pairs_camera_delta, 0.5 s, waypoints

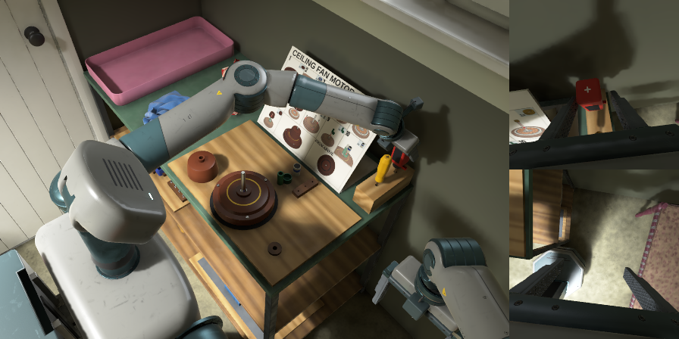R 298 305 829, 0 64 77, 62 60 -51, 128. L 430 -60 1218, 47 24 85, 61 60 -51, 70. Base. Camera 1075, 0 -64 -76

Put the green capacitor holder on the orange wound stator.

R: position x=+0 y=+0 z=+0 rotation rx=+0.0 ry=+0.1 rz=-0.1 | L: position x=-72 y=-30 z=-54 rotation rx=-4.3 ry=-7.3 rz=-0.6 grip=-34
